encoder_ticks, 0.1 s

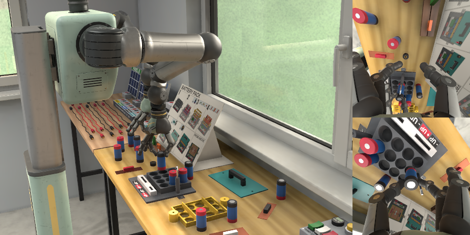R joints 86 -4 -116 106 -67 -11 65, 325 59 112, 0 -1 -100, -70 71 0, 26, tips 0 -23 145, 23 81 144, 0 21 146, -23 81 144. L joints 96 51 -125 129 -63 -16 -16, 359 241 144, 0 0 -100, 100 0 0, 38, tips 0 29 145, 23 -103 129, 0 -27 147, -23 -102 129. Torso joints 803. Base. Camera -214 -1481 754, 35 89 -29, 92 -38 -4
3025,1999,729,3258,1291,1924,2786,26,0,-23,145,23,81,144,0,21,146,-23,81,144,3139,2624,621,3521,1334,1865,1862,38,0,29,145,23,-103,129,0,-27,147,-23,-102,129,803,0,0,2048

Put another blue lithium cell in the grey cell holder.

3026,2000,729,3260,1291,1924,2786,11,0,-12,141,23,81,144,0,5,141,-23,81,144,3139,2624,621,3521,1334,1865,1862,38,0,29,145,23,-102,130,0,-26,147,-23,-102,129,803,0,0,2048
